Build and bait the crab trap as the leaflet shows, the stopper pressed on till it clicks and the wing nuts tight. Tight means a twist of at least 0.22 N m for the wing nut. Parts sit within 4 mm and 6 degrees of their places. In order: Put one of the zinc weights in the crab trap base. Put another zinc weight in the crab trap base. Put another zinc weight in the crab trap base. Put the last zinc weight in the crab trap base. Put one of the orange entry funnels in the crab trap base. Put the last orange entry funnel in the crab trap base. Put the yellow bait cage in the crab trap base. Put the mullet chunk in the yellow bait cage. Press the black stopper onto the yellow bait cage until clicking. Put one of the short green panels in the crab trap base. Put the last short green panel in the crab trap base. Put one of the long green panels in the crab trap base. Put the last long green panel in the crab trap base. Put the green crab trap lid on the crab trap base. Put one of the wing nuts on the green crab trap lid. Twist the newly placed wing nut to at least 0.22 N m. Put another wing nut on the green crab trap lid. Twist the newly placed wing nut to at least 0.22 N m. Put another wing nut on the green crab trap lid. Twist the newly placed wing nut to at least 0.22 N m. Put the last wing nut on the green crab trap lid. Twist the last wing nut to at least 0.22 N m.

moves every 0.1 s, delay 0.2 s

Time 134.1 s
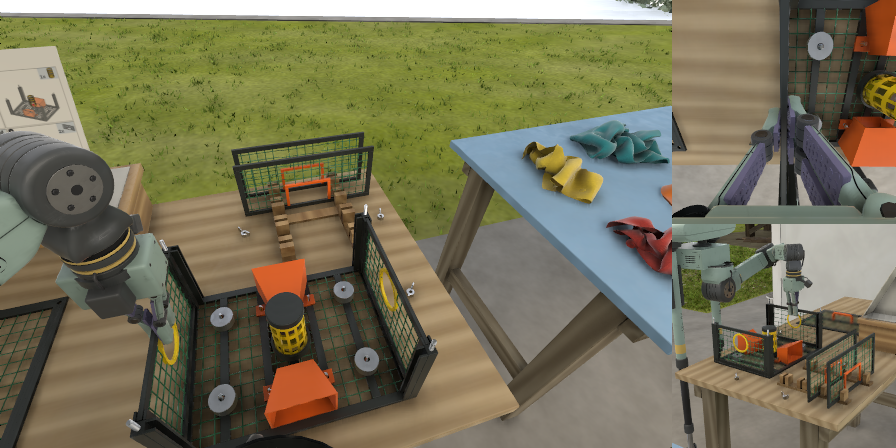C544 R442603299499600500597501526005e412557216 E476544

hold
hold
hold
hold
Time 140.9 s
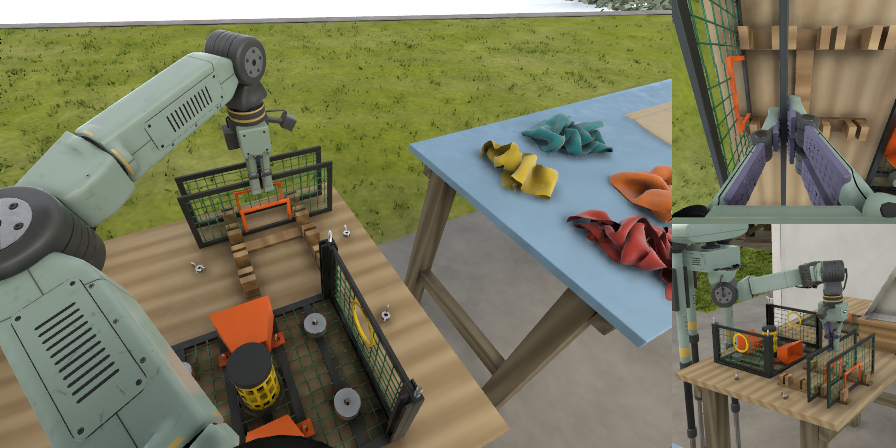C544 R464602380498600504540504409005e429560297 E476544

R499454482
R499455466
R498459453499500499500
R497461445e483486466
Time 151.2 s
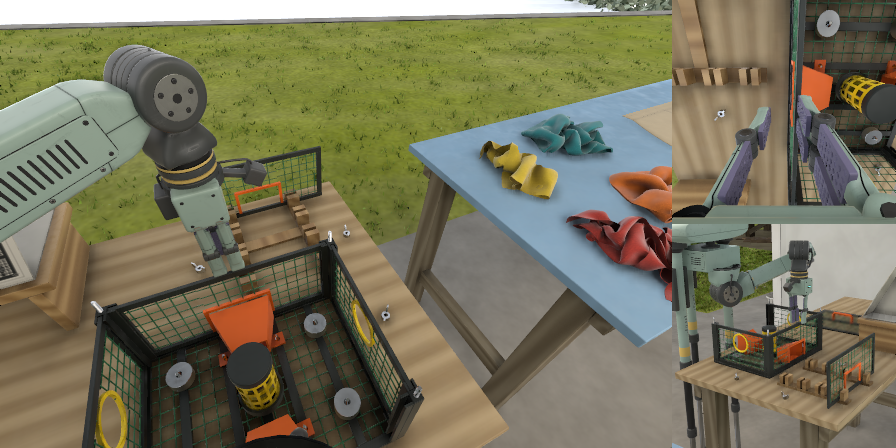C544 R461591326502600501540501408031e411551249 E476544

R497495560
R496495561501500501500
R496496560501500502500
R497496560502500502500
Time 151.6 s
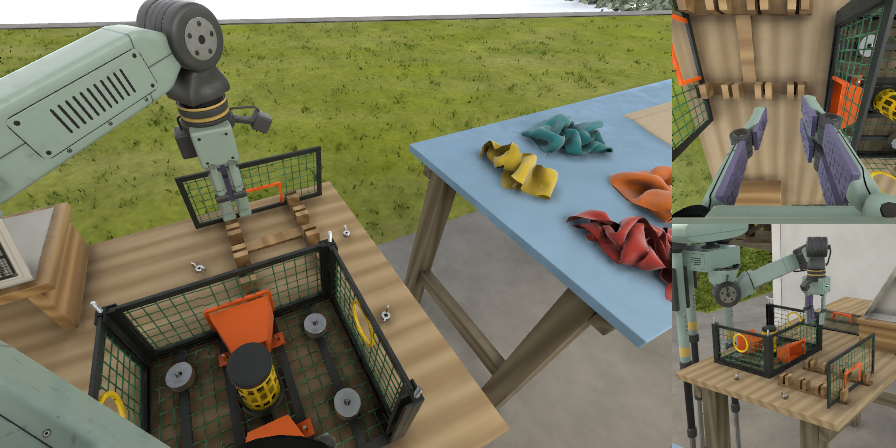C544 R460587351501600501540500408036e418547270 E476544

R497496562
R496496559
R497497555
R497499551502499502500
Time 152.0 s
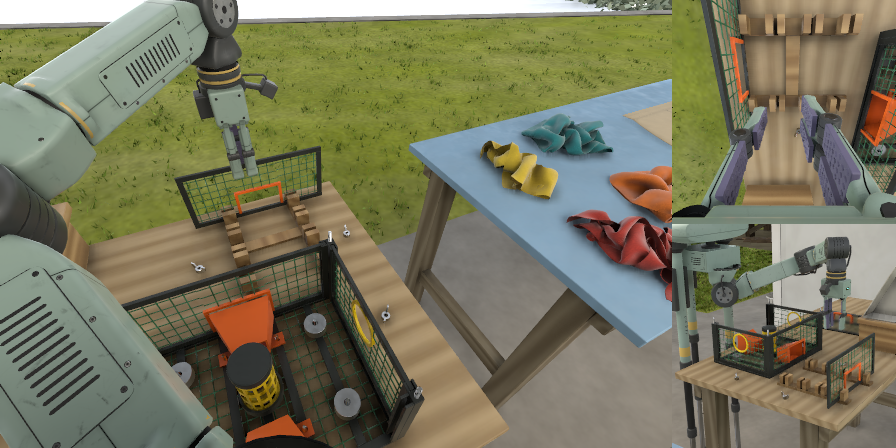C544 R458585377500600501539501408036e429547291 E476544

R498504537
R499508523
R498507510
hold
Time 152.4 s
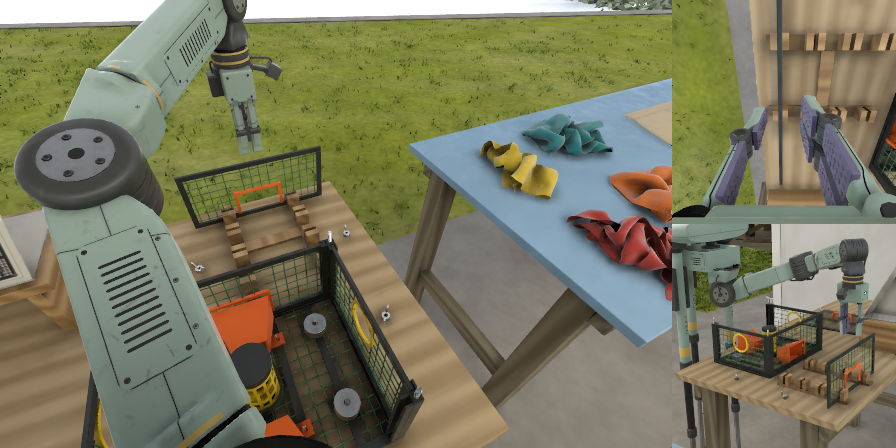C544 R457585395499600501540502408036e445548308 E476544

hold
hold
R500517499501500500500
R500534498502500500500
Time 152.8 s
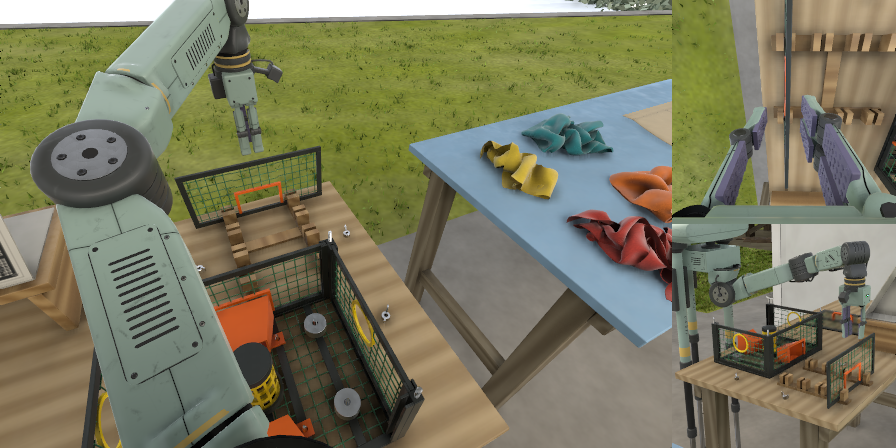C544 R457586397499600502540503409036e447550309 E476544

R499539498
R499531499
R500518499
hold
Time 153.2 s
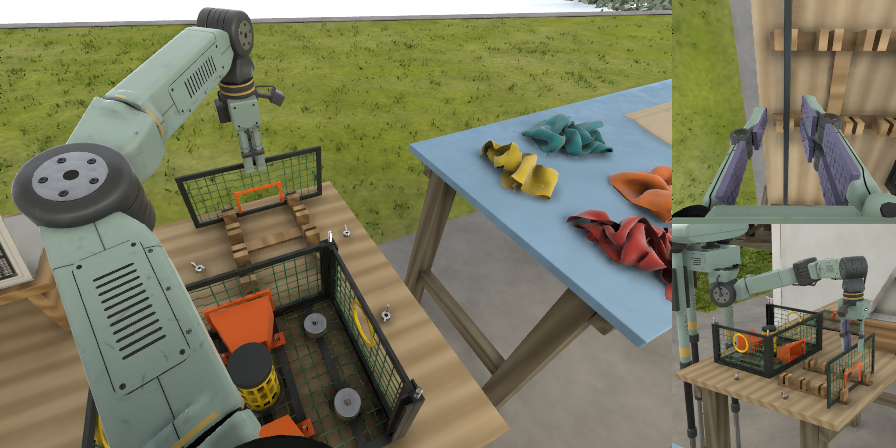C544 R457599396498600504540504409036e441554307 E476544

R500500500
hold
hold
hold
R500500500500500500464
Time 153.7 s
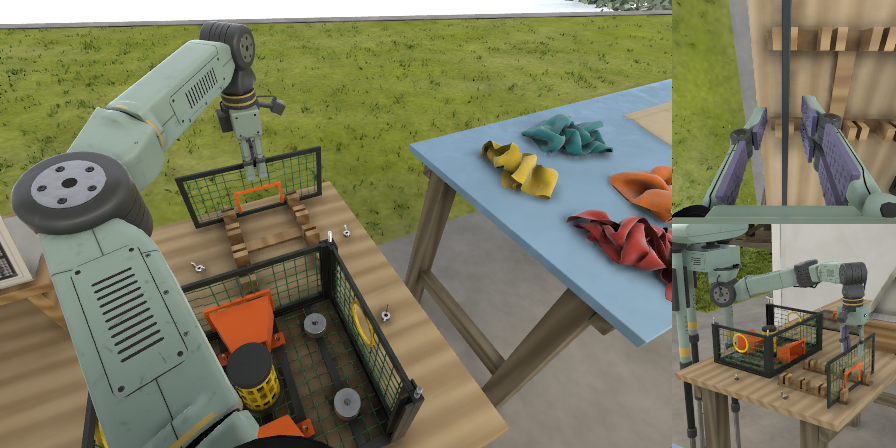C544 R457602396499600504540504409036e440557306 E476544

hold
hold
hold
hold
hold
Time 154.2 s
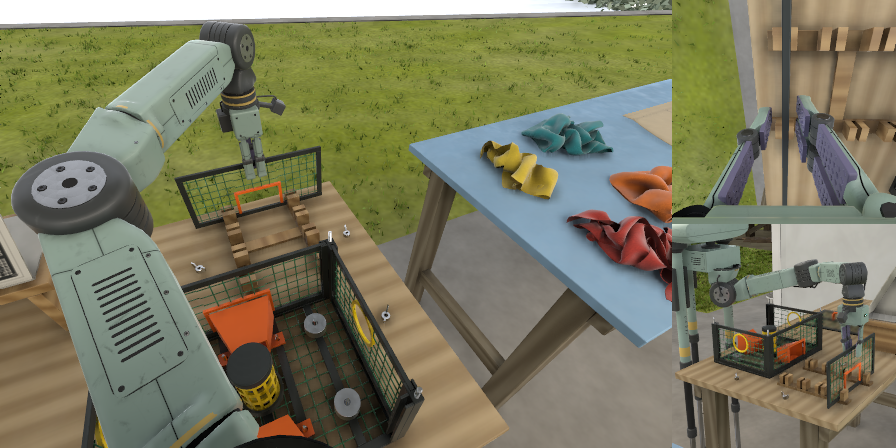C544 R457602396499600504540504409021e440557307 E476544

hold
hold
hold
hold
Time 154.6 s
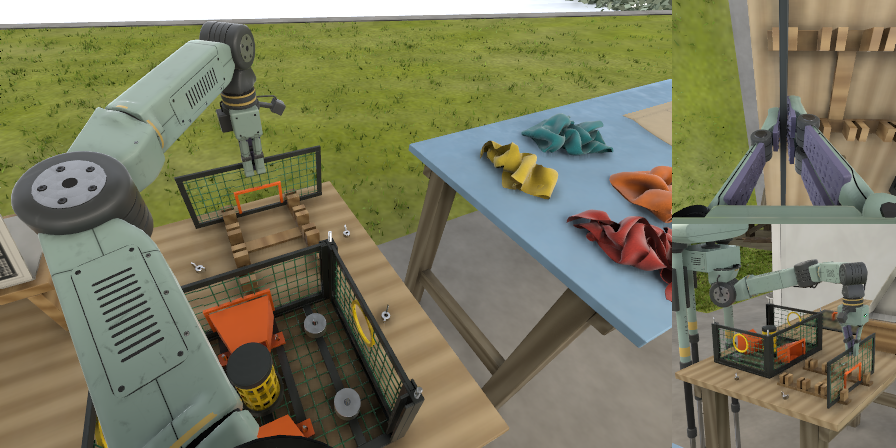C544 R457602396499600504540504409005e440557307 E476544

hold
hold
R500482500
R502465497
R512457485500502500500
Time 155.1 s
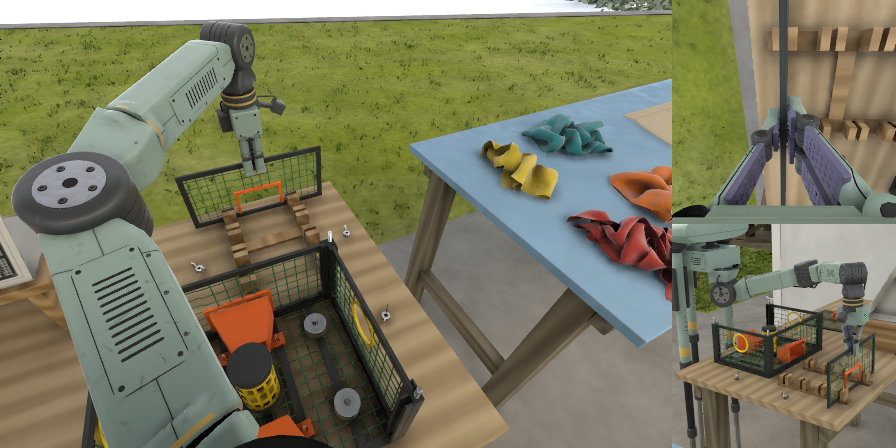C544 R457602396499600504540504409005e440557307 E476544

R522460472500503500500
R530463461500504500500
R534468456499505500500
R535470454498506500500
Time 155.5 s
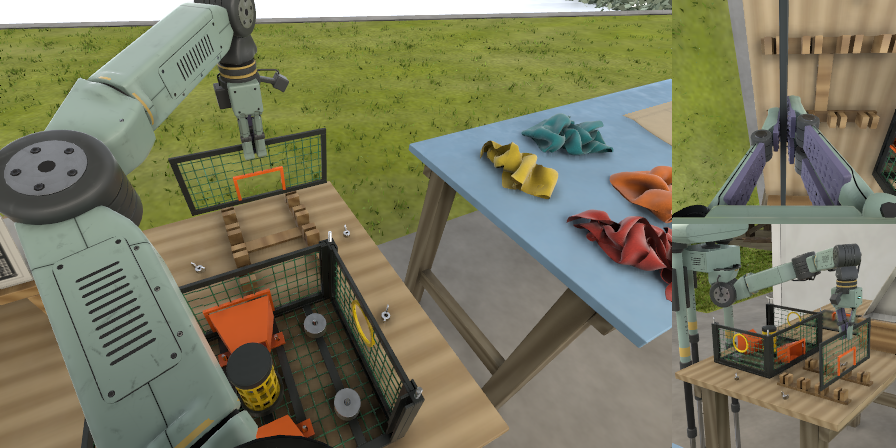C544 R462586390499600505538505408005e440548303 E476544

R536470453498506499500
R536470453498506499500
R537470452498507499500
R537471452498507499500
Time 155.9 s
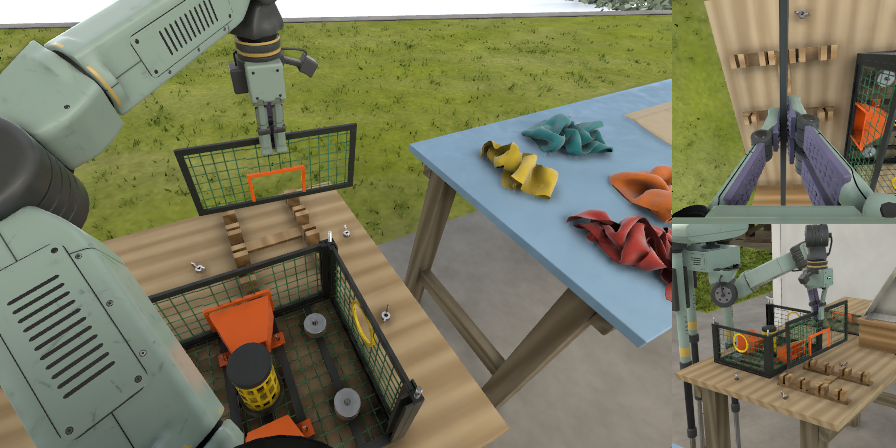C544 R476573371499600504531504405005e435540293 E476544

R536473453498506500500
R538476452498506500500
R539479450498506500500e505491497
R536485452498506499500e504499504
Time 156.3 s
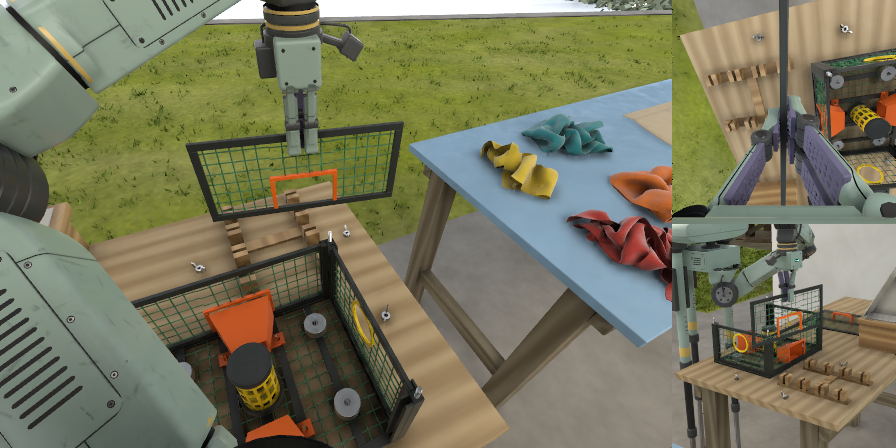C544 R492561351499600503521503402005e436532287 E476544

R534490456498506499500e505498504
R528494464
R520497474499502500500
R511498486
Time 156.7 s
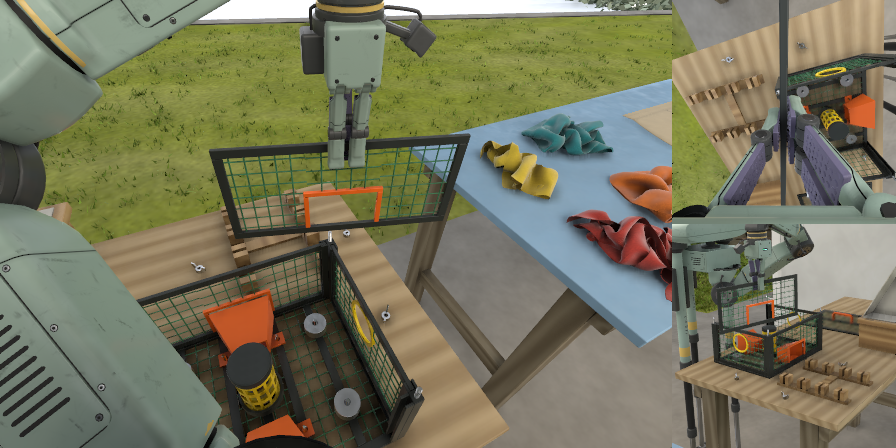C544 R508554331499600501513501401005e438529286 E476544

hold
hold
hold
R500500500
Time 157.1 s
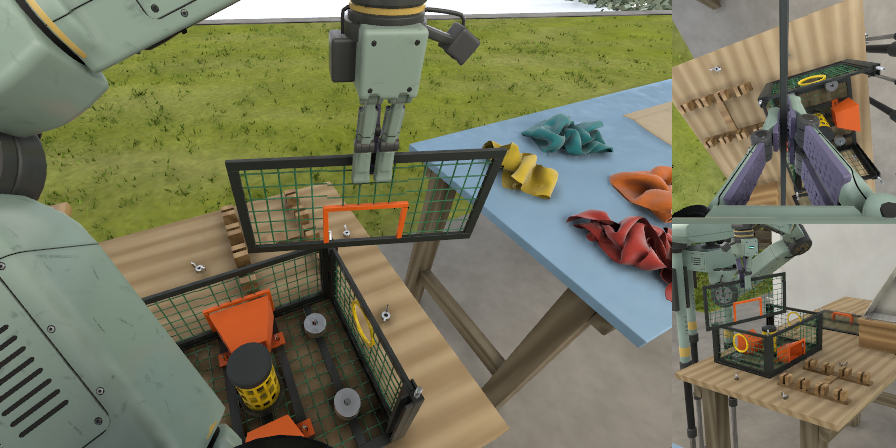C544 R513553324499600500511501401005e439527286 E476544

B493502505
B482506514
B469511524
B457515533
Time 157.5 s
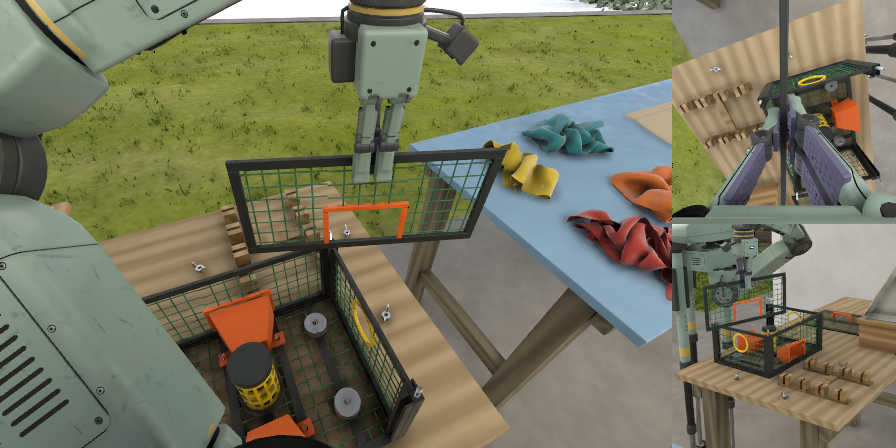C545 R513554324499600500511500401005e439527285 E476544

B448517540
B442518545
B441518546
B440518547
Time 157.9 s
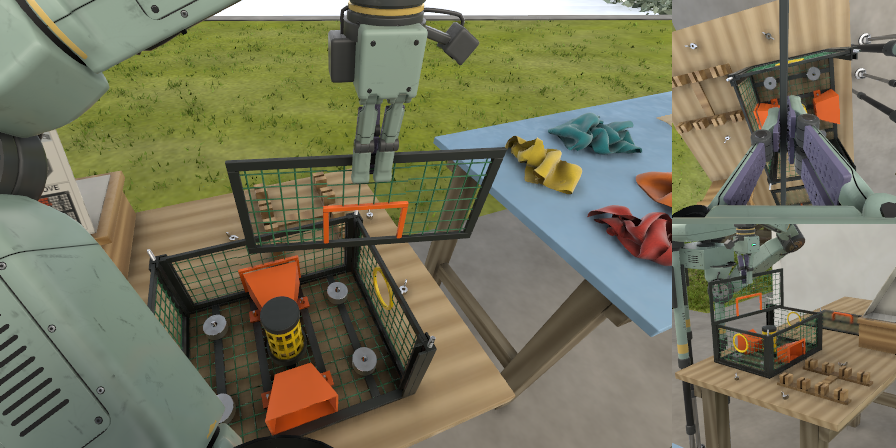C544 R513554324499600500511500401005e439527286 E476544

B445517543
B451516538
B461513530
B473509522
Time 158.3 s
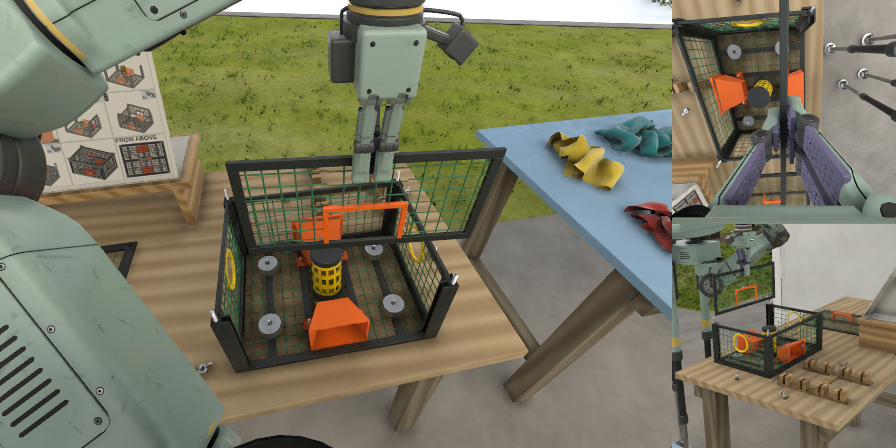C544 R513554324500600500511500401005e439528286 E476544

B486505512
hold
hold
hold
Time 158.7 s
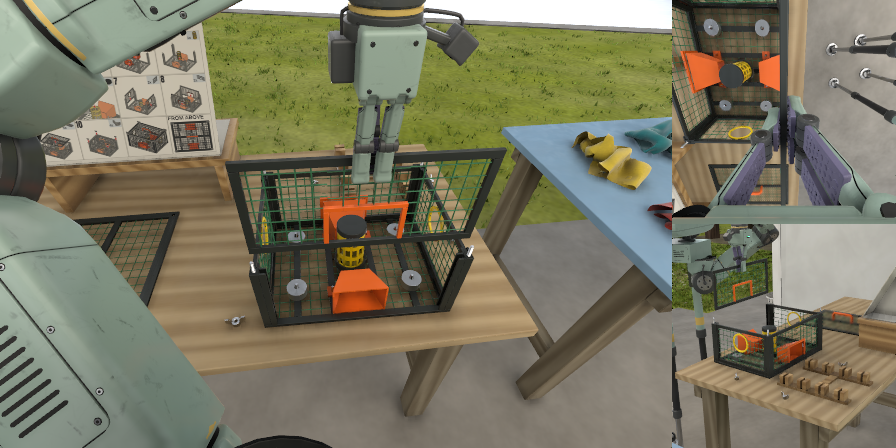C544 R513553324500600501511501401005e439528286 E476544

hold
hold
hold
hold
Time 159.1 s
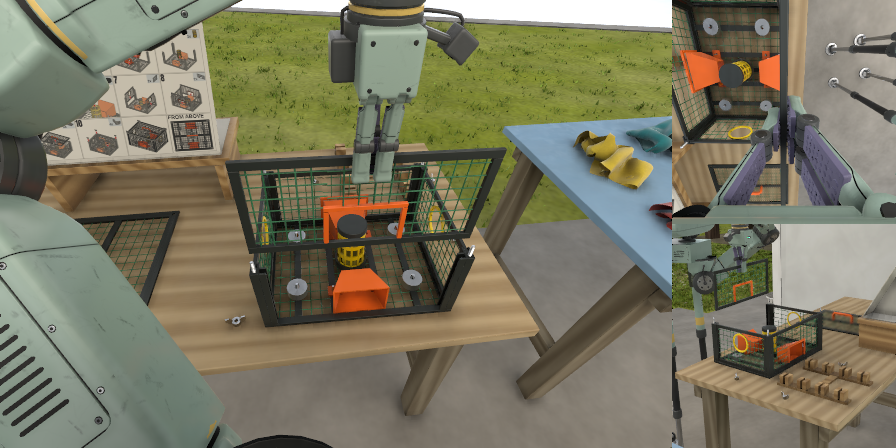C544 R513554324499600500511500401005e439527286 E476544

R502508501500501500500
R503515501500502499500
R502512501
hold
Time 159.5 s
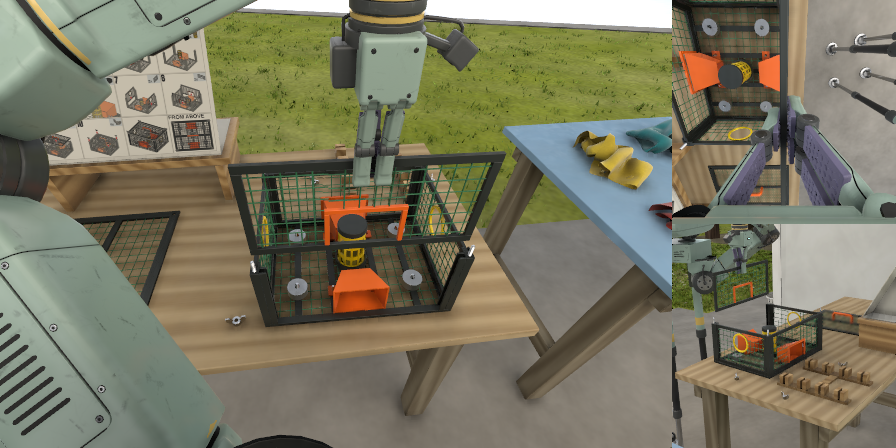C544 R514556324499600500510500400005e439528287 E476544

hold
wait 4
R501499500
hold
hold
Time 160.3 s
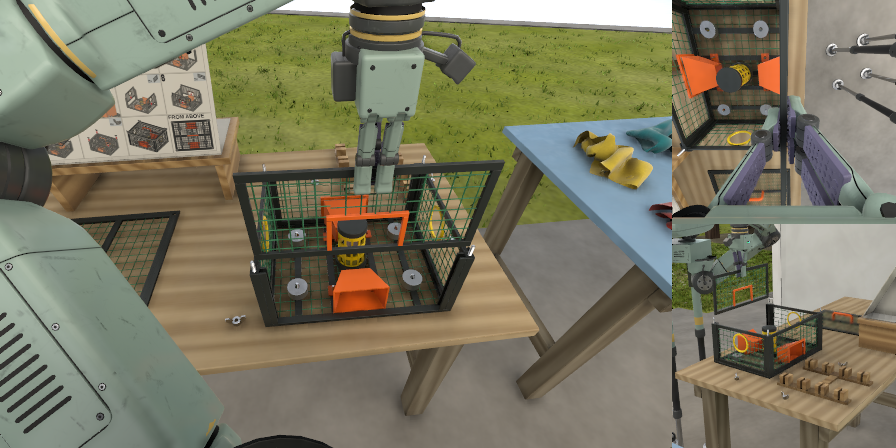C544 R514558324500600500509500400005e438530287 E476544

hold
R500500500
R501503501500499501500
R502505501
R502505501500500501500
R502504500500500501500
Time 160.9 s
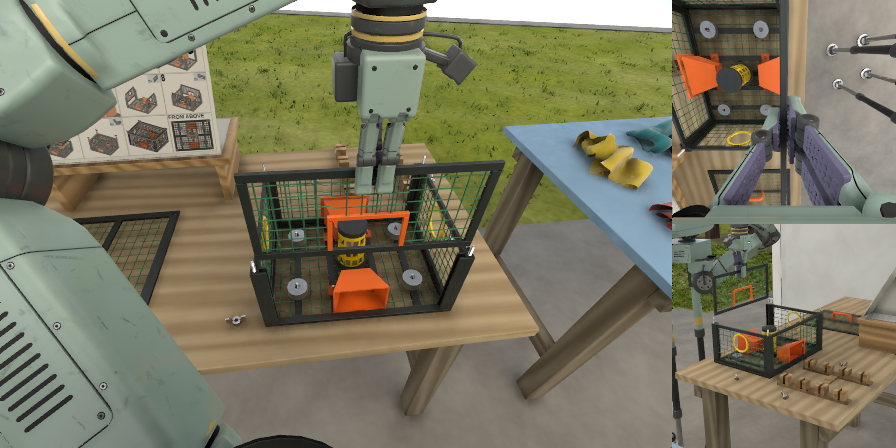C544 R514559324500600500510500400005e438529287 E476544

R502504500500500502500e502504506
R501505500e501507509
R499505500500500501500e499510509
R497504500e498509506
